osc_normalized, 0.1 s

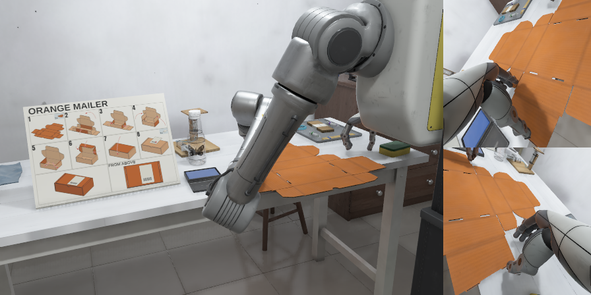R 543 -227 794, -13 4 -99, 77 63 -7, 54, tips 13 16 134, 25 86 135, 6 86 135, -11 86 131. L 498 189 798, -9 8 -99, -82 55 12, 100, tips 9 7 134, 26 -108 136, 6 -110 135, -11 -111 131. Base. Camera -555 670 1263, 89 -31 -32, -34 -94 -3

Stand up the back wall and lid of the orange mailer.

[0.029, 0.007, 0.005, 0.075, 0.020, 0.069, 0.12, 0.001, 0.007, 0.000, 0.000, -0.007, 0.000, 0.000, -0.007, 0.000, 0.000, -0.008, 0.000, -0.038, -0.131, -0.006, -0.019, -0.047, -0.081, -0.92, 0.000, 0.000, 0.000, 0.000, 0.000, 0.000, 0.000, 0.000, 0.000, 0.000, 0.000, 0.000, 0.000, 0.000, 0.000]
